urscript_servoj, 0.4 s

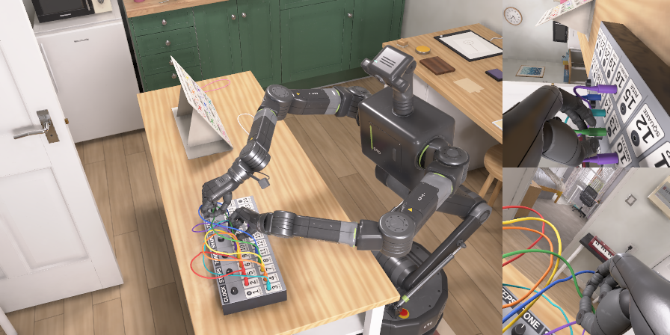R joints 117 11 -103 63 59 -57 67, 750 -33 193, 34 0 -94, 94 -2 34, 0, tips 18 40 107, 19 52 108, 6 45 62, -10 43 56, -22 42 51. L joints 95 22 -87 67 122 -33 -92, 689 -29 89, 64 -31 -70, 25 95 -18, 13, tips 15 -33 124, 24 -61 125, 6 -61 125, -10 -41 63, -21 -39 58. Torso joints 176. Base. Camera 1099 955 1213, -35 -70 -63, -87 49 -6
servoj([2.0400, 0.1886, -1.7955, 1.0932, 1.0259, -1.0023, 1.1671]) # right
rq_move(255) # right
set_thumb([0.018, 0.040, 0.107]) # right
set_index([0.019, 0.052, 0.108]) # right
set_middle([0.006, 0.045, 0.062]) # right
set_ring([-0.010, 0.043, 0.056]) # right
set_little([-0.022, 0.042, 0.051]) # right
servoj([1.6650, 0.3882, -1.5264, 1.1762, 2.1278, -0.5726, -1.6070]) # left
rq_move(219) # left
set_thumb([0.015, -0.033, 0.124]) # left
set_index([0.024, -0.061, 0.125]) # left
set_middle([0.006, -0.061, 0.125]) # left
set_ring([-0.010, -0.041, 0.063]) # left
set_little([-0.021, -0.039, 0.058]) # left
set_torso([0.176])
set_base([0.000, 0.000, 0.0000])

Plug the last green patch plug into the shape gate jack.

servoj([2.0389, 0.1886, -1.7961, 1.0933, 1.0253, -1.0019, 1.1677]) # right
set_thumb([0.021, 0.061, 0.092]) # right
set_index([0.024, 0.032, 0.093]) # right
set_middle([0.006, 0.045, 0.063]) # right
set_ring([-0.010, 0.044, 0.056]) # right
servoj([1.8125, 0.2699, -1.6559, 1.0298, 2.1295, -0.7731, -1.5278]) # left
rq_move(212) # left
set_thumb([0.015, -0.032, 0.124]) # left
set_index([0.024, -0.062, 0.125]) # left
set_middle([0.006, -0.063, 0.125]) # left
set_ring([-0.010, -0.040, 0.067]) # left
set_little([-0.021, -0.039, 0.060]) # left
set_base([0.000, 0.000, -0.0002])
